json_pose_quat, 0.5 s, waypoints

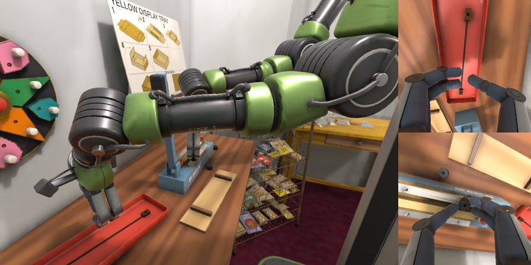R 511 66 85, -2 6 -100, -35 94 6, 20, tips 0 -20 144, 12 17 145, -12 19 146. L 589 390 78, 7 -2 -100, 93 -35 7, 9, tips 0 14 129, 12 -13 131, -12 -13 131. Base. Camera 296 620 382, 31 -88 -35, -94 -34 2
{"right": {"position": [0.511, 0.066, 0.085], "rotation": [0.007, 0.176, -0.984, -0.030], "gripper": 0.020, "thumb": [0.000, -0.020, 0.144], "index": [0.012, 0.017, 0.145], "middle": [-0.012, 0.019, 0.146]}, "left": {"position": [0.589, 0.390, 0.078], "rotation": [0.028, 0.823, 0.568, 0.020], "gripper": 0.009, "thumb": [0.000, 0.014, 0.129], "index": [0.012, -0.013, 0.131], "middle": [-0.012, -0.013, 0.131]}, "base": [0.000, 0.000, 0.000]}

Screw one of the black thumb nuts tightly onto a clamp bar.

{"right": {"position": [0.511, 0.065, 0.085], "rotation": [0.007, 0.289, -0.957, -0.024], "gripper": 0.025, "thumb": [0.000, -0.021, 0.145], "index": [0.012, 0.020, 0.146], "middle": [-0.012, 0.020, 0.146]}, "left": {"position": [0.589, 0.389, 0.078], "index": [0.012, -0.012, 0.130], "middle": [-0.012, -0.012, 0.130]}}
